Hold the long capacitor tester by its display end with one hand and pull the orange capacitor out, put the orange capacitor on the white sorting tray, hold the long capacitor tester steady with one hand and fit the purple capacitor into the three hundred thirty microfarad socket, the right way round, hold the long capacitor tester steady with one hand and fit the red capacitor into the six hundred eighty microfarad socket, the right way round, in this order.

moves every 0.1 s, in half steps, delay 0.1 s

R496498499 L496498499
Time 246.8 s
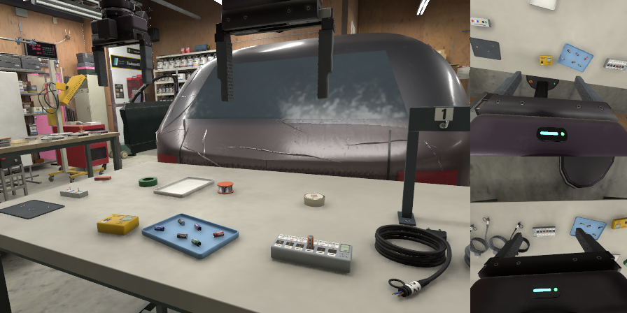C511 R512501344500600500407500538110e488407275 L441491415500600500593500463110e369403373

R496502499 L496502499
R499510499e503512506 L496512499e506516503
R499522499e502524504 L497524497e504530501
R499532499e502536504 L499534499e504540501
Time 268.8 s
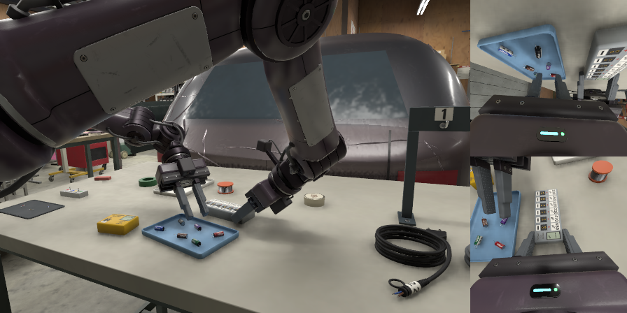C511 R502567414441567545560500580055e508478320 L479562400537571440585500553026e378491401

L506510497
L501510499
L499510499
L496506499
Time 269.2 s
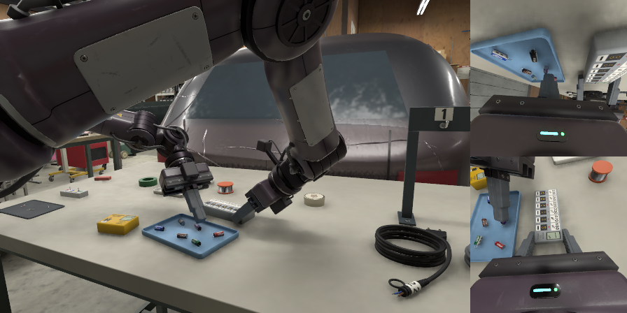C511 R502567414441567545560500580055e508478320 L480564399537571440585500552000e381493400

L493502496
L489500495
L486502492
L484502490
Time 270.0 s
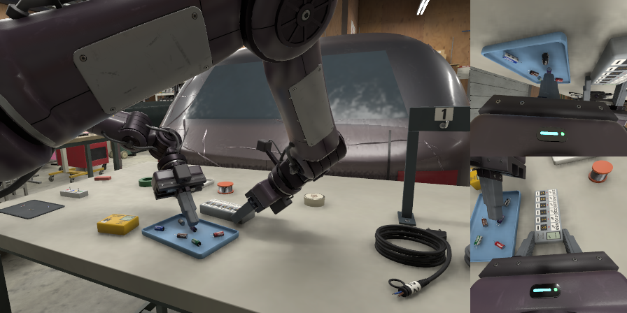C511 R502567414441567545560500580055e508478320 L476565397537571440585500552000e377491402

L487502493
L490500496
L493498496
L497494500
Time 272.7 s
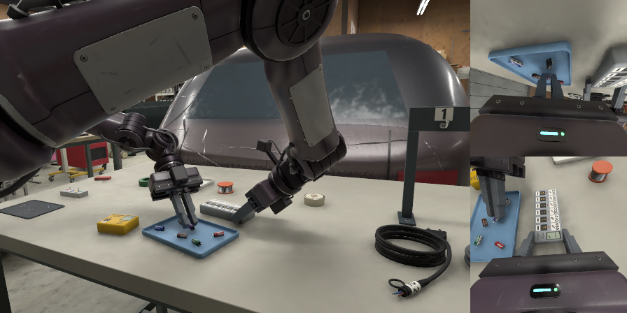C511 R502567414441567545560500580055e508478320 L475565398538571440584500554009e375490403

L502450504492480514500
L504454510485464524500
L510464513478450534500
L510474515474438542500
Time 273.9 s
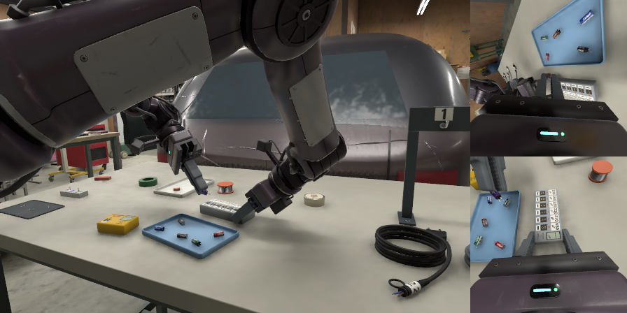C511 R502567414441567545560500580055e508478320 L482549407550572452467567567009e374490404

L510494515461432535500
L510494515460432533500
L512494517458432532500
L512494517460432531500
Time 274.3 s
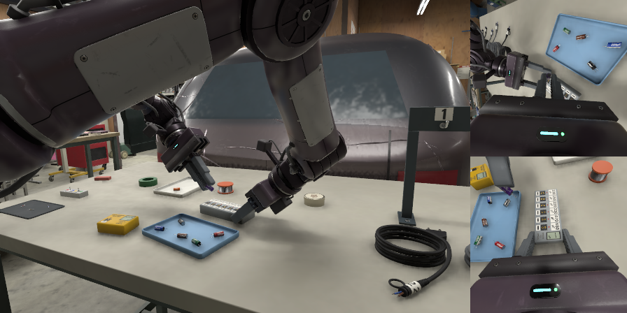C511 R502567414441567545560500580055e508478320 L485548411555572458426566516009e376494404

L510496515458430529500
L510498515455430529500
L510500515455432526500
L510504515454434525500
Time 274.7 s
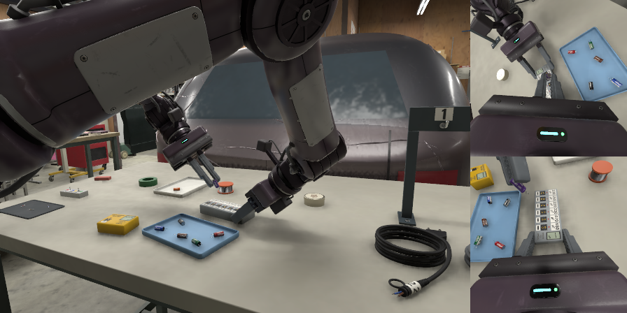C511 R502567414441567545560500580055e508478320 L488547415560572464421543456009e378499403

L509512514455436524500
L507520513459442519500
L504528507472460512500
L500532503485476507500
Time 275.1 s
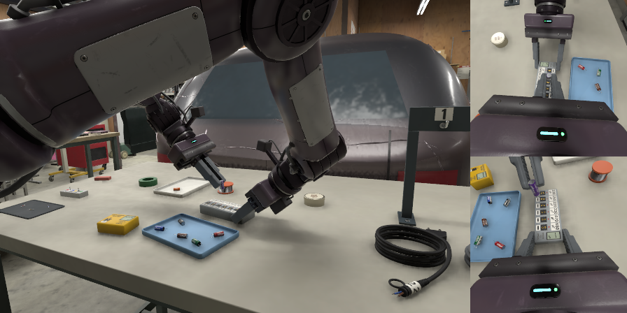C511 R502567414441567545560500580055e508478320 L491550419563571470449509414009e381504402

L499526499493488504500
L496516499
L496506499
hold
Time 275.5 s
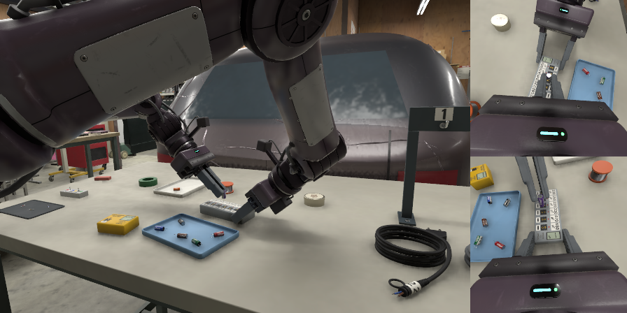C511 R502567414441567545560500580055e508478320 L491556419564571471459500409009e381508402

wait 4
L496500496
hold
hold
L496498496
hold
hold
hold
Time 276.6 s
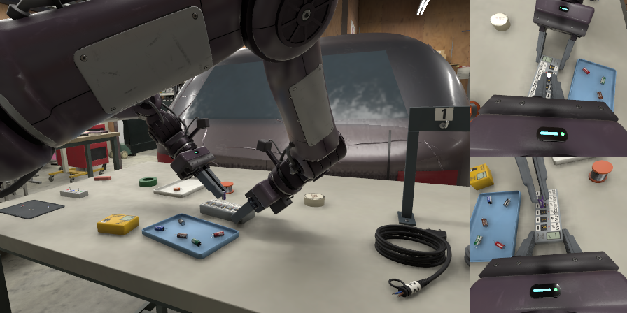C511 R502567414441567545560500580055e508478320 L491556419564571472459501409009e381508402

L497502497500502500500
L497504497
L497506497500502500500
hold
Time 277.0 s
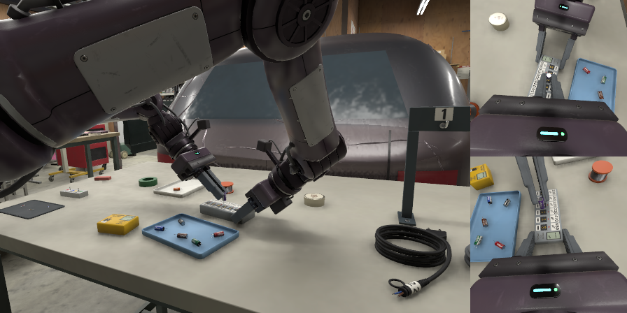C511 R502567414440567545560500580055e508478320 L491557419564571471458500409009e382508401

L496502496
hold
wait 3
L496500499
L496502499
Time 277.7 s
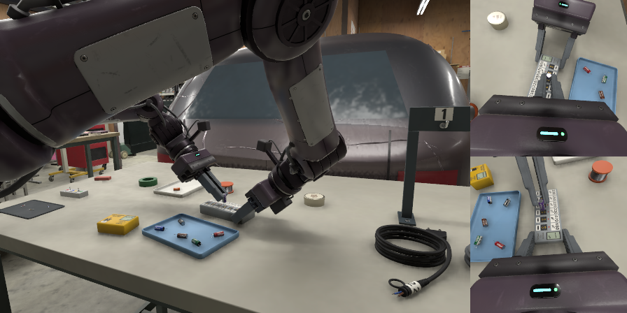C511 R502567414441567545560500580055e508478320 L491558419564571471458500409009e382508401

L496502499
L494504497501500501500
L496504496
L496504496
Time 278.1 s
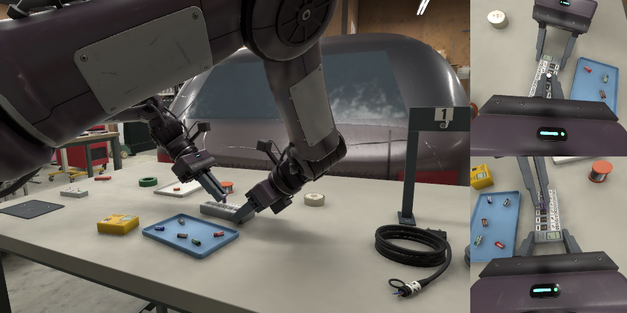C511 R502567414441567545560500580055e508478320 L491559419563572471458500409009e382508401

L494506497
L494510497
L494512497
L496514499
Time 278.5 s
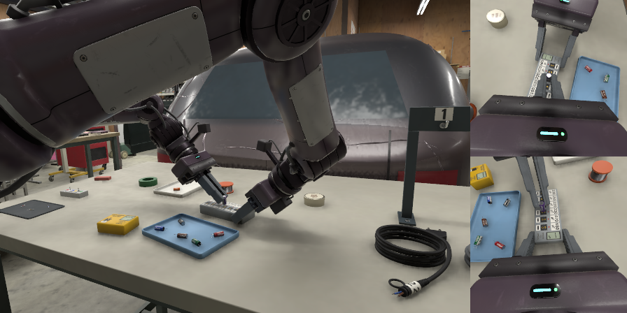C511 R502567414441567545560500580055e508478320 L491559419564571471457501409009e382509401

L496514499
L494512497
L494506497
L494502497
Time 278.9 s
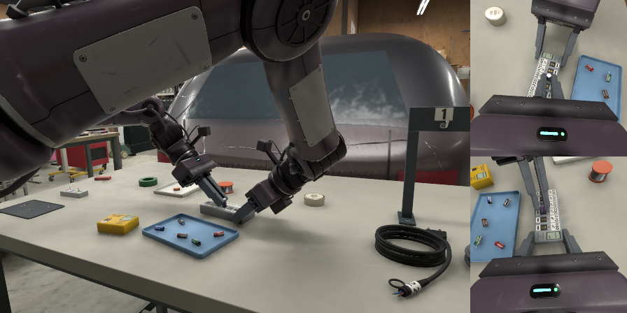C511 R502567414441567545560500580055e508478320 L491561419564571471458501409009e382510401

L494500497
hold
hold
L494500497500500500512
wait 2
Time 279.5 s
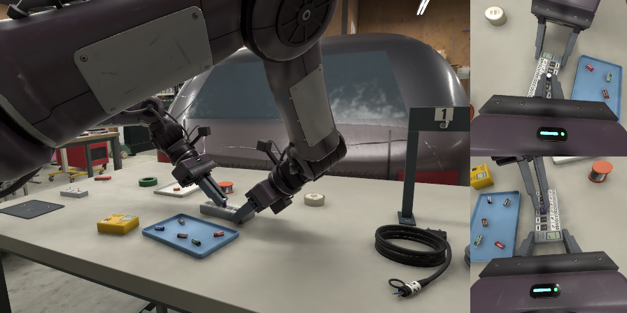C511 R502567414441567545560500580055e508478320 L491561419563572471458501409009e382510401

hold
hold
hold
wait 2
L494488497
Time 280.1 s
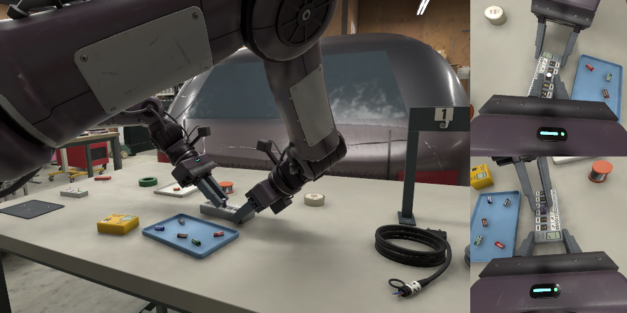C511 R502567414441567545560500580055e508478320 L491561419563572471458501409021e382510401

L490478499
L486466497500496503500
L486460489499490507505
L491468466499476516500
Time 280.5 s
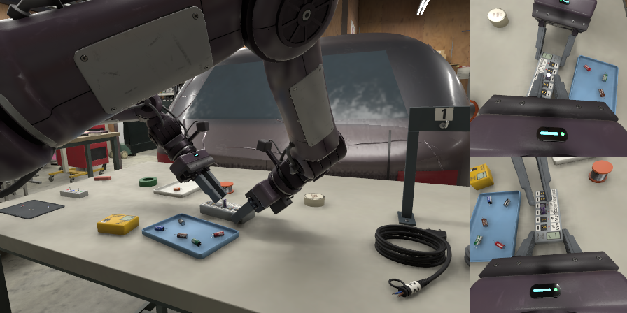C511 R502567414441567545560500580055e508478320 L490557419563572472459500409021e380508402

L493482444500460523500
L497500425501446525500
L500514417502438527500e529498481
Re500506506 L501524415503436525500e546484467
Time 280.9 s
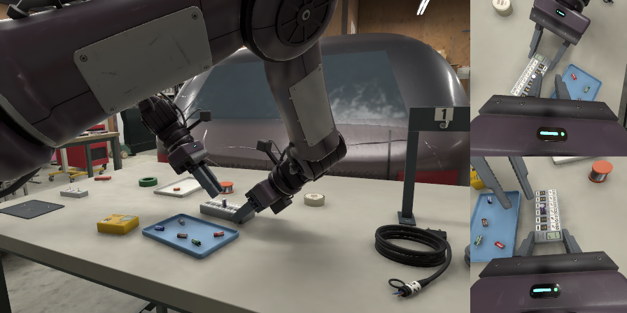C511 R502567414441567545560500580055e508478320 L489553409557581488486495401026e378509404

L500530422503440520500e557470458
L497530442503454514500e547468459
L496522463503470508500e530474468
L495510485502484504500
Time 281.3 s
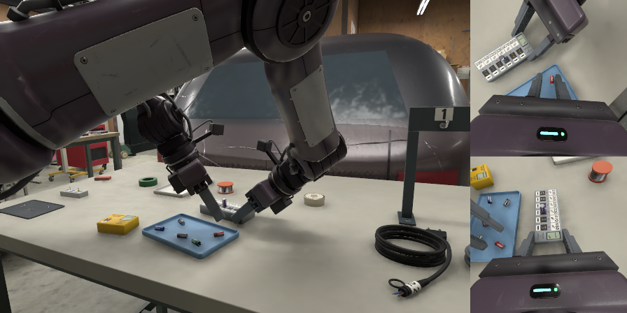C511 R502567414440567545560500580055e508478320 L490559392544589512529499404026e388504396

hold
hold
hold
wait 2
L499500499
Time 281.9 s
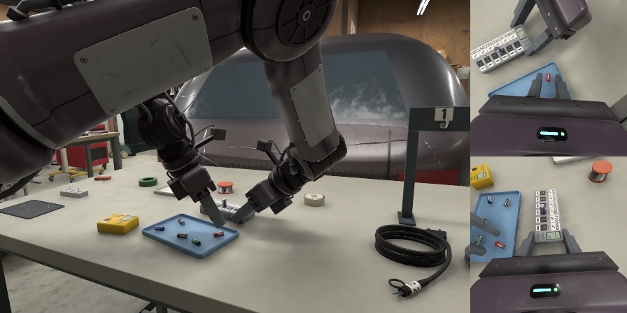C511 R502567413441567545560500580055e508478320 L490561391541590516536500407026e390502394

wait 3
L499502499500500500495
L497508500499498499500e504496498
L497514500e500494500
L496518499e500496500
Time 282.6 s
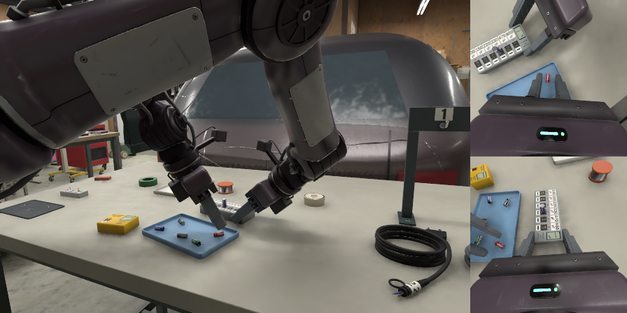C511 R502567413441567545560500580055e508478320 L490562391541590516536500407026e390502394

L496520499500498500500e501508499
L497516500e506512497
L499512499e500508497
L499508499501500499479
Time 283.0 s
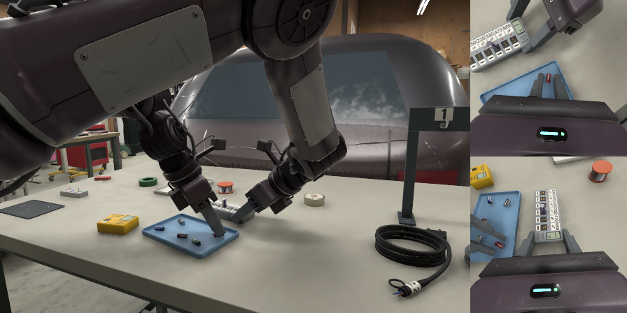C511 R502567413441567545560500580055e508478320 L490566391541590516537499407021e390502394

L497502500
L497498500500500500500
hold
hold
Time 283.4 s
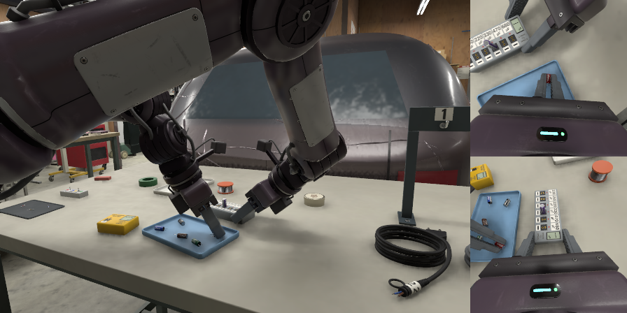C511 R502567413441567545560500580055e508478320 L490567391541590516537500407009e390503395

L496492499
L496482499
L496466499500502500500
L493456502500506500500
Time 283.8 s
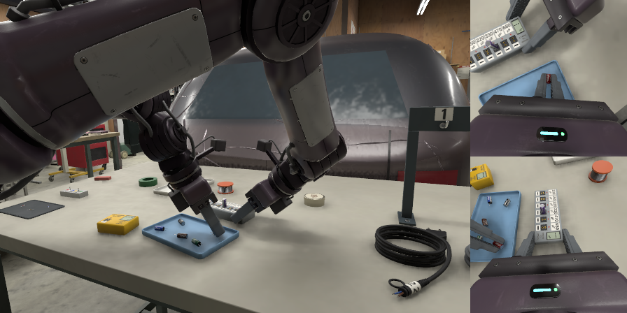C511 R502567413441567545560500580055e508478320 L490566391541590516537500407009e389502395

L478458509500522500500
L458470518500540500500
L438482527500562500500
L421494533499580501500
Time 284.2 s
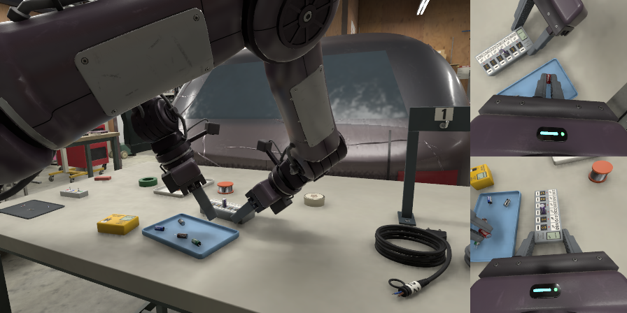C511 R502567413440567545560500580055e508478320 L486558393543590510521500402009e383499399

L413498536497588500500e420498546
L412500534499588499500e434488531
L409500534500588500500e456464514
L407500536500590500500e475448501
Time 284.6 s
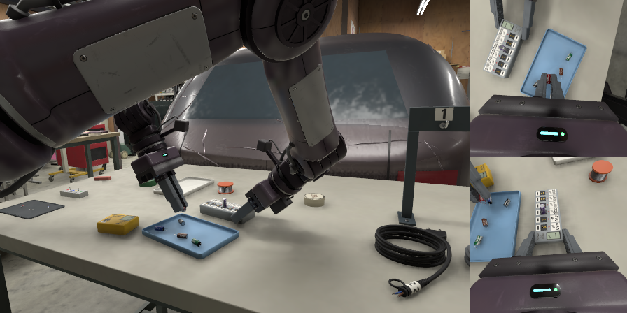C511 R502567413441567545560500580055e508478320 L468557400541590482460500409009e366498409

L406498537500590500500e497434486
L406500540501588501500e516426471
L405498542501588501500e537424458
L402498544500588500500
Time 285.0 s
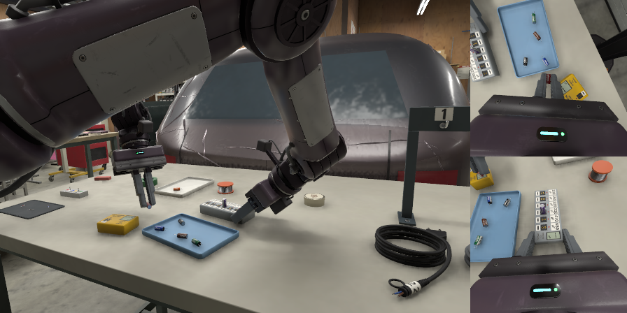C511 R502567413441567545560500580055e508478320 L448557408520590461411500454009e362485407

L405498547500588500500
L409502546501584501500
L429510537501566501500
L447524527501546501500
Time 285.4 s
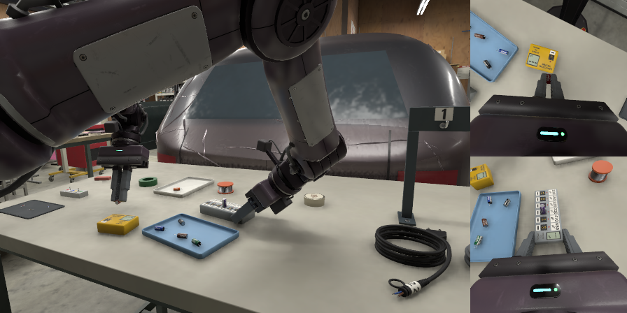C511 R502567413441567545560500580055e508478320 L428558418493590456402500518009e372472397

L468538513501526501500e521520498
R496500499 L487542505e513532510
L497536500
L497524497
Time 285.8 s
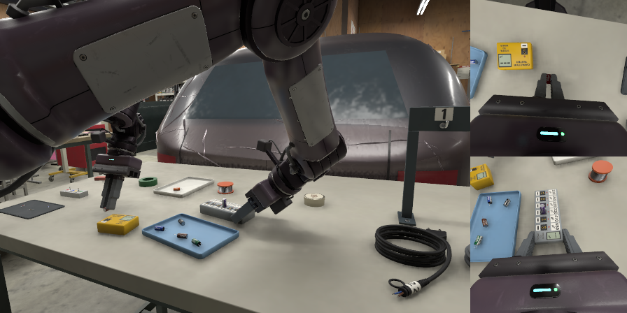C511 R502567413441567545560500580055e508478320 L420565421482590459408500539009e376474396

L497512497501500499500
L497506497501500499513
hold
hold
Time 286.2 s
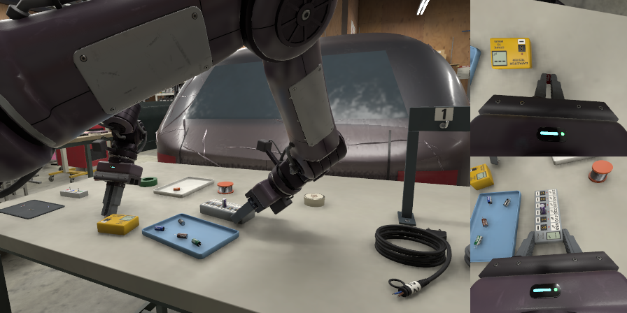C511 R502567413441567545560500580055e508478320 L420568421483590460408500539009e375476397

hold
hold
hold
hold
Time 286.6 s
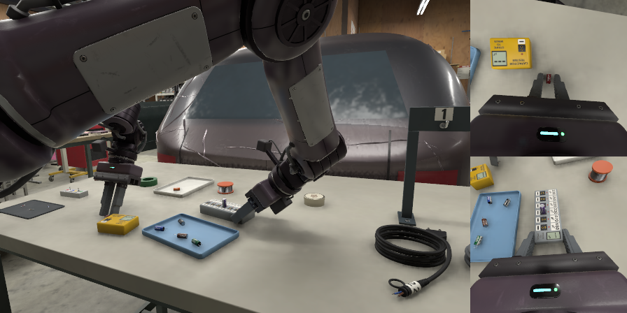C511 R502567413441567545560500580055e508478320 L420568421483590460408500539022e375476397

L497500500507500496500
L497500500520500491500
L496500499538500484500
L497498500555500475500
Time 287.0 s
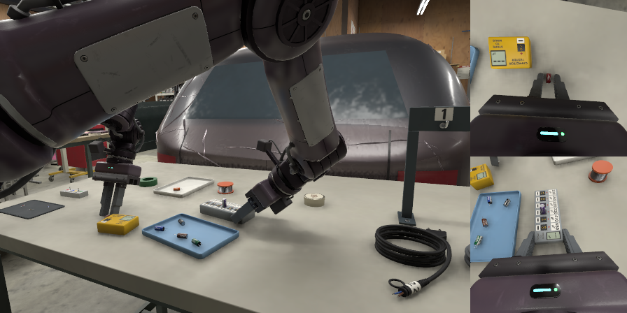C511 R502567413441567545560500580055e508478320 L420569421485593466408500539022e370474399

L499494501563502472500
L500492503567500470500
L501490501566500469500e455468490
L500488500564500470500
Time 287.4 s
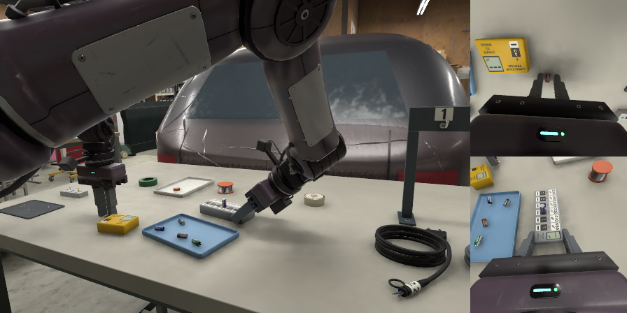C511 R502567413441567545560500580055e508478320 L420568422504599511408499539022e350466401

L500486500563500472500
L500486500560502472500
L499488499545502479500
L497490500529500487500
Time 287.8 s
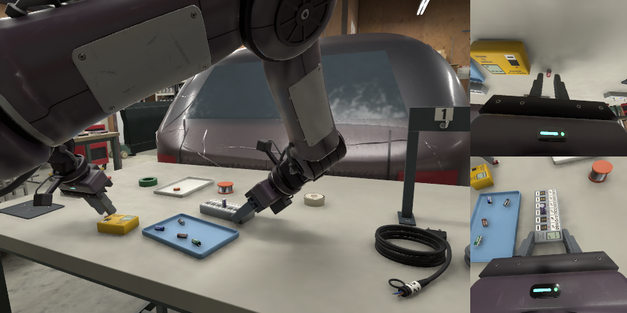C511 R502567413441567545560500580055e508478320 L421565422523580555408500539022e350461398

L499494501515500493500
hold
hold
hold
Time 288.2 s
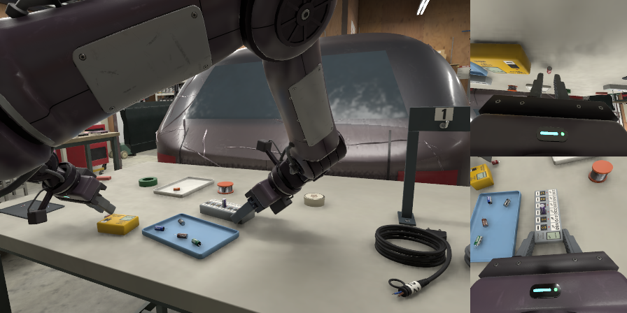C511 R502567413441567545560500580055e508478320 L421564422528570565408500540022e354461397

hold
L497498500500500500478
L497498503500498500500
L497498506
L497500506500498500500
L497502506499498501500
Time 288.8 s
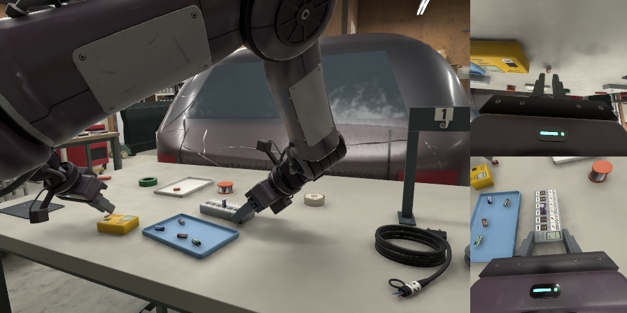C511 R502567413441567545560500580055e508478320 L421564423527571565408500539008e354461397

L499504504
L499506501500498500500e510502498
L500508500
L503504497
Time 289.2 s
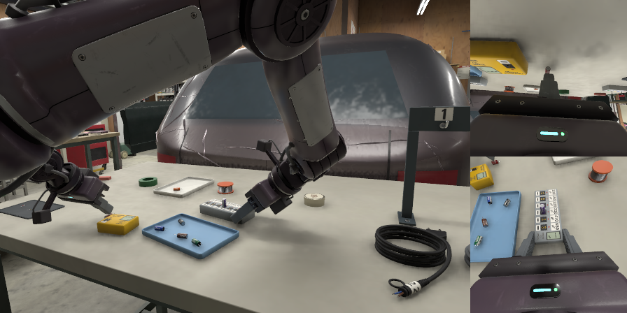C511 R502567413441567545560500580055e508478320 L421565424526571565407500537000e355461397

L504502496
L507504496
L508502494
L507502496
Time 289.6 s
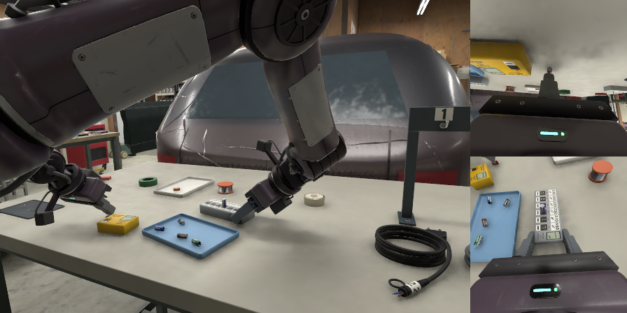C511 R502567413441567545560500580055e508478321 L422566423526571566407500537000e357462396

L503500497
L499496499
L496492499500500500524
L493490496
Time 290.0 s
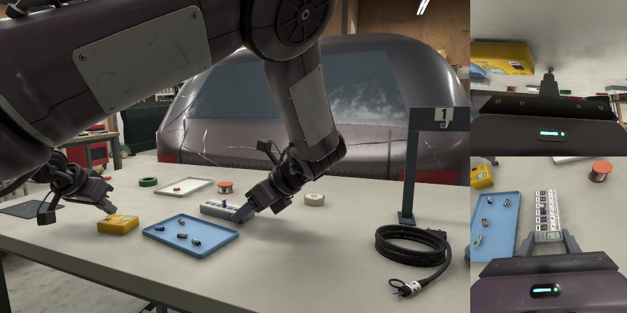C511 R502567413441567545560500580055e508478320 L423565422526571565407500537000e358462396

L491492495
L493496493
L494498494
hold
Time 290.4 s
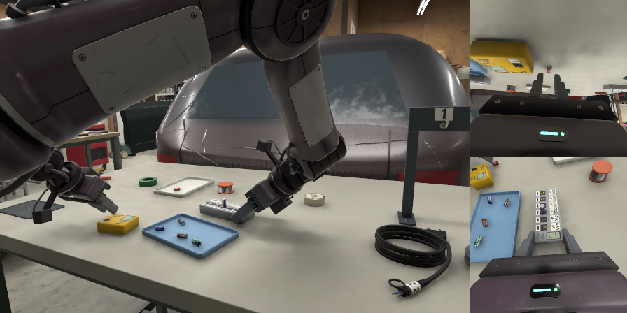C511 R502567413441567545560500580055e508478320 L422564421526571565407500537024e357461396

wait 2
L499502499500502500496
L499506499
L496512499501502499500
L496516499501504499500
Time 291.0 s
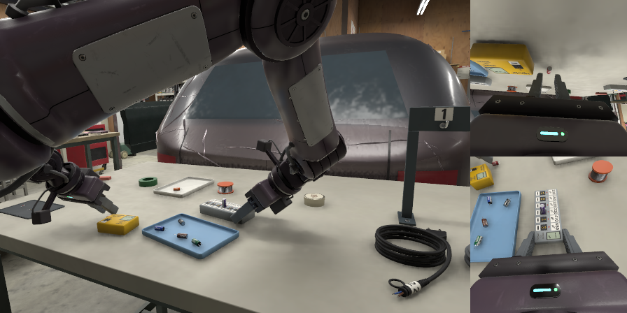C511 R502567413441567545560500580055e508478320 L422565421527571565408500538024e357461396

L499514499
L499508499500502500480
L499504499
hold
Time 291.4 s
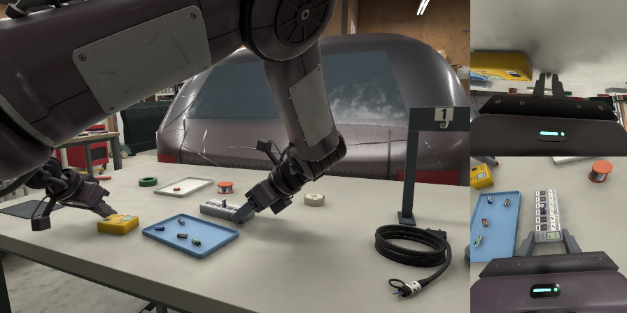C511 R502567413441567545560500580055e508478320 L422568421528570565408500540010e358463397

hold
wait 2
L499492499
L499480499499500499500
L500464500497498497500
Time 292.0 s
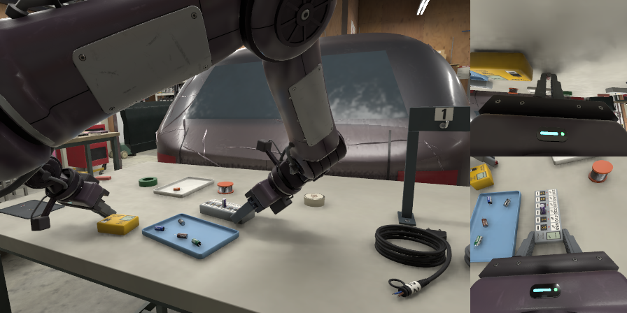C511 R502567413441567545560500580055e508478320 L422567421528570565408500540009e357463397

L506452497496496496500e473476488
L523444497488490486500e469480492
L542444493478484474500e463492504
L559452493468476464500e469508515
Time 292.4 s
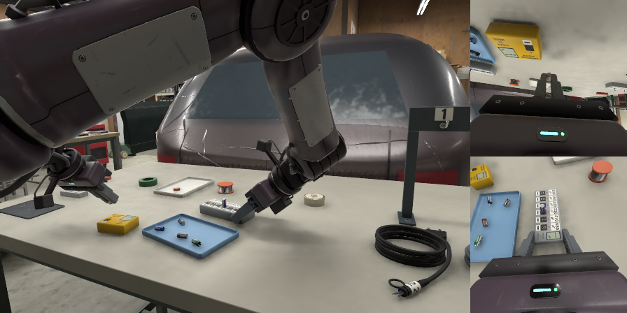C511 R502567413441567545560500580055e508478320 L426556421531572562407510535009e351458395

L571462493462472458500e481520520
L575472491458470457500e492530526
L576478490455468460500e501534528
L576486490454468461500e511540529
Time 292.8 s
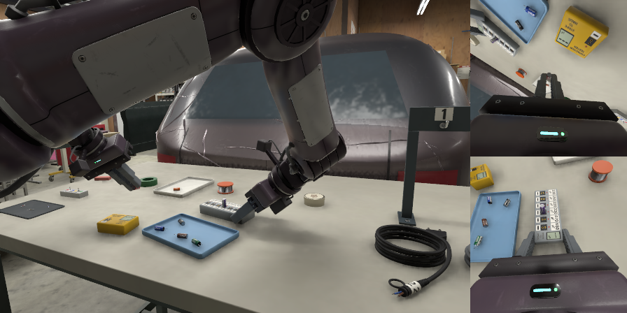C511 R502567413441567545560500580055e508478320 L442549419542577548411545506009e347461398

L576490490453468463500e516544527
L573490490450466466500e520546525
L573490490448466470500e526548522
L575492491447468474500e532550519
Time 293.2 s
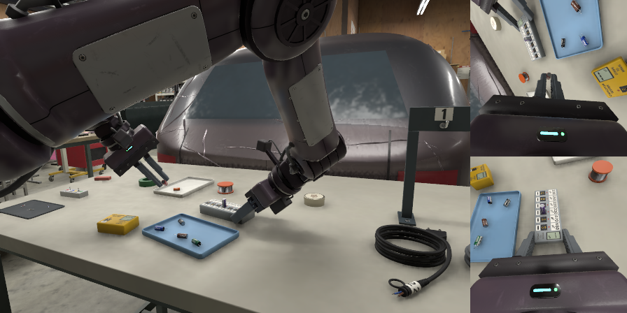C511 R502567413441567545560500580055e508478320 L459546418553579531430561464009e350470404

L575492489446468476500e537552516
L575492489446468478500e541552512
L573496490446468481500e545556508
L573502490443468484500e551556502
